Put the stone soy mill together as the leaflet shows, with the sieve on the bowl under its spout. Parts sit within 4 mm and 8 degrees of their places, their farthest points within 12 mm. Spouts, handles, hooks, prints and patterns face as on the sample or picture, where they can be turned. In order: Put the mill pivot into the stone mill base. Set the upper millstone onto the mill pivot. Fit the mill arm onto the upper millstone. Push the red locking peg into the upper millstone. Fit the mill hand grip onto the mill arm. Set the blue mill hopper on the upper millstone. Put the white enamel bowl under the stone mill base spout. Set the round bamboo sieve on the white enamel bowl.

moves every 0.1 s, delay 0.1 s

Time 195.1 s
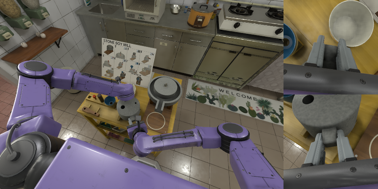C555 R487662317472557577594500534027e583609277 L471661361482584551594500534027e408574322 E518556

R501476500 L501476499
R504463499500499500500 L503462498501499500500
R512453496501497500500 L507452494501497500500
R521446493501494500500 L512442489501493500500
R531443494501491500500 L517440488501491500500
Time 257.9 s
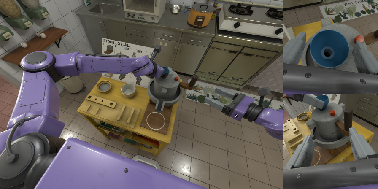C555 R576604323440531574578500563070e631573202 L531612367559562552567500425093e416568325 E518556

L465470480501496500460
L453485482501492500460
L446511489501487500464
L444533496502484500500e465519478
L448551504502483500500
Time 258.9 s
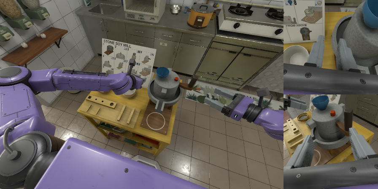C555 R576605323440531574578500563070e631573202 L500626364541560568585501447028e396574314 E518556

L469570516502482501500
L473567515502483501500
L481557513502488500500
L489544510501493500500
L495527507
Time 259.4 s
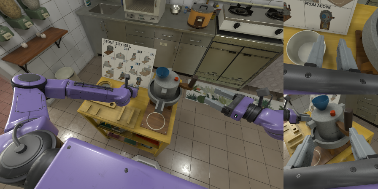C555 R576605323440531574578500563070e631573202 L488653371524559577595503468028e401585316 E518556

L498514503
L500505501500499500500
L500502500
hold
hold
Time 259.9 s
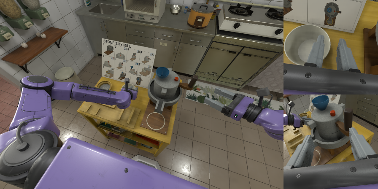C555 R576605323440531574578500563070e631573202 L488658372522558578595503470028e402587317 E518556

L500508504
L501515508
L502522511e509511504
L504524512e511514504
L503522511
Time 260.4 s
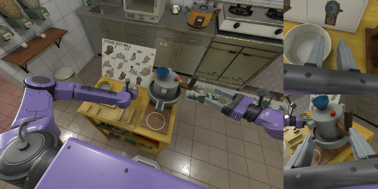C555 R576605323440531574578500563070e631573202 L488663374522558578596503471028e405589318 E518556

L503519509
L502512506
L501507503
hold
hold
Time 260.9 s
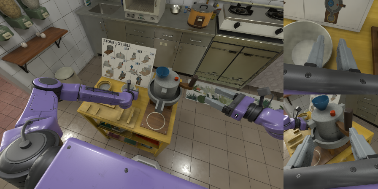C555 R576604323440531574578500563070e631573202 L489668377522559578596503471028e407591318 E518556

hold
L500500500500500500472
hold
hold
hold
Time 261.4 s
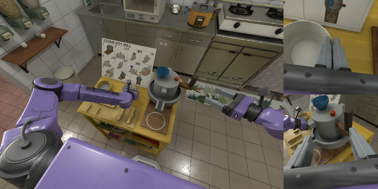C555 R576604323440531574578500563070e631573202 L489668377522559578595503471006e407591318 E518556

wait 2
L500491500
L501481498500501500500
L506467488500503500500
L513459475500505500500
L519457459500507500500
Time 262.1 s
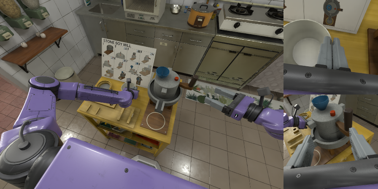C556 R576604323440531574578500563070e631573202 L490661374524559577595503468006e405588318 E518556

L524460446500507500500
L526468437500507501500
L526477432500507501500
L525487428500506500500e514507507
L522497426
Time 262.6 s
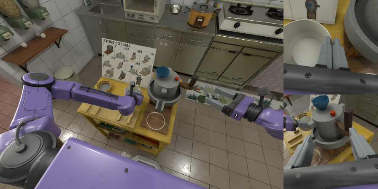C555 R576604323440531574578500563070e631573202 L499649352530559575592504460006e405585319 E518556

L519507425500502500500
L518514427
L521520429500501500500
L526524433500503500500
L539525444500508500500
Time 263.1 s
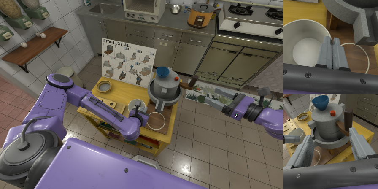C555 R576604323440531574578500563070e631573202 L507654325532559574591503458006e421594324 E518556

L551524457500512500500e555531501
L560520478500516500500
L563515495500517500500
L555510504500514500500
L544507506
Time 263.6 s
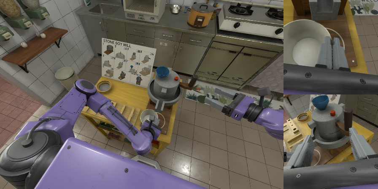C555 R576604323440531574578500563070e631573202 L526661315543559569583504444006e436602324 E518556

L528504504
hold
hold
hold
hold
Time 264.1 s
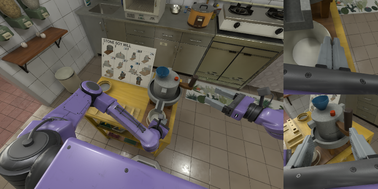C555 R576604323440531574578500563070e630573202 L535663316547559566580504440006e442603324 E518556

hold
hold
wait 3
L499504500499500502500
L499507499499500504500
L499509499498500504500
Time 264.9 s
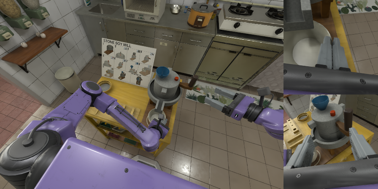C555 R576604323440531574578500563070e631573202 L535663316546560565580504440006e442604323 E518556

L500509499
L500506499499500502500
L500503499500501501522
L500501500
L500501500500500500500
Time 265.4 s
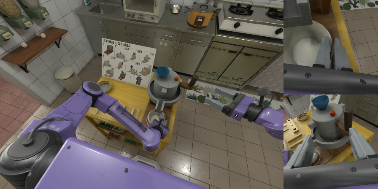C555 R576604323440531574578500563070e631573202 L535666316545562565579506439028e443604323 E518556

hold
hold
hold
L496495494
L492489486
L485480476
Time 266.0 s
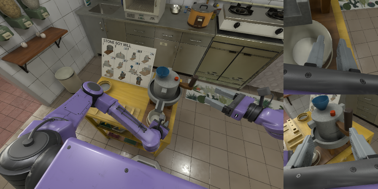C555 R576604323440531574578500563070e631573202 L534665315545562565579506440028e443604323 E518556

L477474472500498500500
L465472487500494500500
L454474508500489499496
L446478531500486499500
L443484544500485499500e438480498
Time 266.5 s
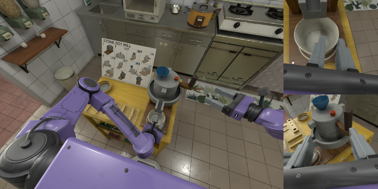C555 R576604323440531574578500563070e630573202 L521655312540562568584505446024e436598326 E518556

L442489551500485499500e431480492
L442493554500487499500
L444497555500489499500
L445501556501491499500
L446505556500493499500
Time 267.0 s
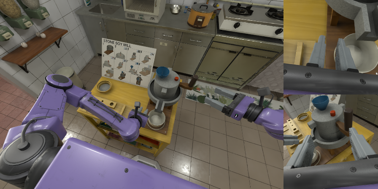C555 R576604323440531574578500563070e631573202 L500653332529561573592504460024e411590321 E518556

L446507556500494499500
L445508556500495499500
L444508554500495499500
L443507553501495499500
L442506551501495499500
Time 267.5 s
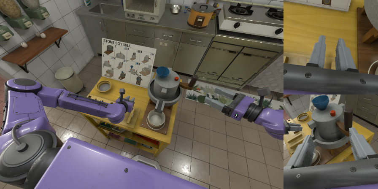C555 R576604323440531574578500563070e631573202 L479656353525561575594502467024e392583308 E518556

L441505550500495499500
L439504548500494498500
L438503547500494498500
L437502546500494499500
L438503544500494499500
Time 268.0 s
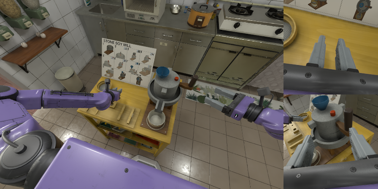C555 R576604323440531574578500563070e631573202 L457657372521560577597501474024e383579298 E518556

L442506541500495499500
L456512533501496499500
L472517523
L487515513
hold
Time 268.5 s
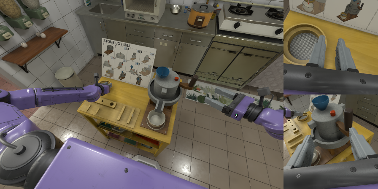C555 R576604323440531574578500563070e631573202 L441662384517560578598500478024e382578296 E518556

hold
hold
hold
L500508503
L501515507499499500500
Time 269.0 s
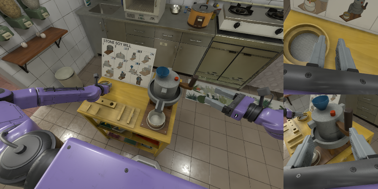C555 R576604323440531574578500563070e631573202 L441663385517559579598500479024e382579297 E518556

L502522510
L503524511e513511516
L502523510e512514513
L502519509e510512510
L501513506
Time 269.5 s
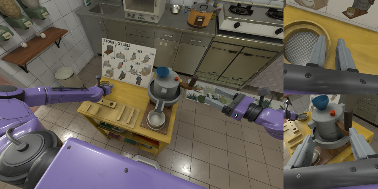C555 R576604323440531574578500563070e631573202 L441671388517560578598500479024e386583302 E518556

L501507503
hold
hold
hold
L500500500500500500476
hold
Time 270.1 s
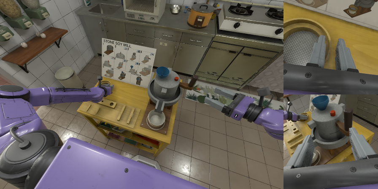C555 R576605323440531574578500563070e631573202 L441673389517560578598500479024e387584303 E518556

hold
hold
hold
hold
L500490500
L502480498
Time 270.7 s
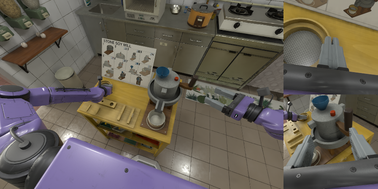C555 R576604323440531574578500563070e631573202 L442673389517560578598500479002e387584303 E518556

L512468488499502501500
L523462476498503501500
L537462463497504501500
L546464455496505501500
L552469450496505501500
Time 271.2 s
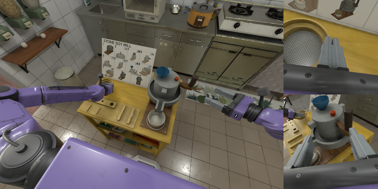C555 R576604323440531574578500563070e631573202 L450660381519562576597500476002e383579299 E518556

L554473447495505501500
L555478446495504501500
L556482445495502501500
L557486445496501501500
L558490444496500501500
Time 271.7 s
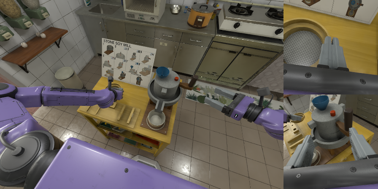C555 R576604323440531574578500563070e631573202 L471652360521567571596500472002e386578303 E518556

L558495444496499501500e542511542
L557499444496498501500
L557502443496499501500
L557502443496501501500
L556501441496505501500
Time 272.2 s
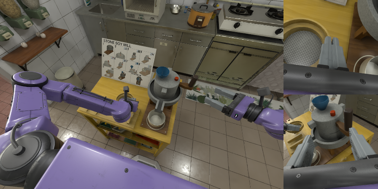C555 R576604323440531574578500563070e631573202 L493651339519571568596500473002e406582319 E518556

L555500440496509502500
L555498438495513502500
L554497438495517502500
L551496439494521502500
L548497443495523502500
